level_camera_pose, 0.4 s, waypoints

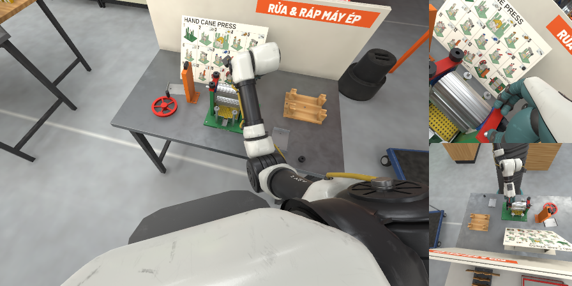R 127 515 547, 0 100 1, 6 -1 100, 31, tips 14 23 124, 24 70 125, 6 67 124, -10 40 66, -22 39 60. Base. Camera 733, 0 87 49, 100 0 0
R532629387500600501506499600031t500500500i500500500m500500500r500500500l500500500 B500500500

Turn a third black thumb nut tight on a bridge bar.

R531629393500600501505499600035m501508502
